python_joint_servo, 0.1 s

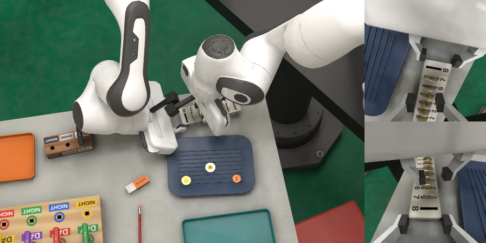R joints 17 55 11 79 34 88 39, 538 24 22, -76 38 -53, 44 90 0, 49. L joints -9 21 40 137 -41 23 50, 488 64 56, 15 -4 -99, -26 -96 0, 31. Camera 938 588 1465, -25 -34 -90, -75 66 -4
right.servo_j([0.302, 0.952, 0.198, 1.385, 0.595, 1.536, 0.678])
right.gripper.move(0.049)
left.servo_j([-0.157, 0.358, 0.697, 2.388, -0.713, 0.403, 0.875])
left.gripper.move(0.031)

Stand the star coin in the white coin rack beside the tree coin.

right.servo_j([0.303, 0.953, 0.198, 1.385, 0.594, 1.533, 0.677])
right.gripper.move(0.041)
left.servo_j([-0.262, 0.316, 0.773, 2.413, -0.524, 0.496, 0.807])
